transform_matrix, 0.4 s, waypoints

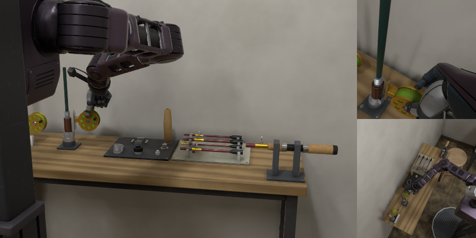R 556 89 112, -5 33 -94, 99 16 0, 11, tips 13 22 104, 14 54 105, 6 38 53, -8 35 47, -18 34 43. Base. Camera -802 -627 537, 91 29 -28, 30 -95 0
matrix: -0.150 0.988 -0.049 0.556 0.931 0.157 0.329 0.089 0.332 0.004 -0.943 0.112; gripper: 0.011; thumb: 0.013 0.022 0.104; index: 0.014 0.054 0.105; middle: 0.006 0.038 0.053; ring: -0.008 0.035 0.047; little: -0.018 0.034 0.043
base: 0.000 0.000 0.000

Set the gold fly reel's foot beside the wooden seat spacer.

matrix: -0.131 0.990 -0.053 0.555 0.930 0.141 0.339 0.092 0.343 -0.005 -0.939 0.110; gripper: 0.000; thumb: 0.017 0.049 0.093; index: 0.018 0.027 0.093; ring: -0.009 0.036 0.047; little: -0.018 0.035 0.042
